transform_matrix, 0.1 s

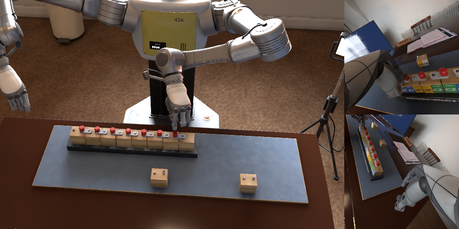R 556 -450 182, 0 0 -100, 76 65 0, 16, tips 16 28 123, 17 74 124, 6 47 80, -11 43 71. L 548 55 111, 32 2 -95, -86 -41 -30, 0, tips 22 -47 87, 19 -49 133, 7 -47 80, -11 -43 72. Base. Camera 1442 102 1116, -69 -5 -72, -7 100 1
right matrix: -0.646 0.763 0.003 0.556 0.763 0.646 0.003 -0.450 0.000 0.004 -1.000 0.182; gripper: 0.016; thumb: 0.016 0.028 0.123; index: 0.017 0.074 0.124; middle: 0.006 0.047 0.080; ring: -0.011 0.043 0.071
left matrix: 0.397 -0.862 0.316 0.548 -0.911 -0.412 0.023 0.055 0.110 -0.297 -0.948 0.111; gripper: 0.000; thumb: 0.022 -0.047 0.087; index: 0.019 -0.049 0.133; middle: 0.007 -0.047 0.080; ring: -0.011 -0.043 0.072
base: 0.000 0.000 0.000

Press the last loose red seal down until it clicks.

right matrix: -0.646 0.763 0.000 0.559 0.763 0.646 0.003 -0.450 0.002 0.002 -1.000 0.181; thumb: 0.016 0.028 0.122; index: 0.017 0.073 0.123; ring: -0.010 0.043 0.071
left matrix: 0.398 -0.871 0.289 0.549 -0.913 -0.408 0.028 0.056 0.094 -0.274 -0.957 0.091; thumb: 0.023 -0.047 0.087; index: 0.018 -0.050 0.134
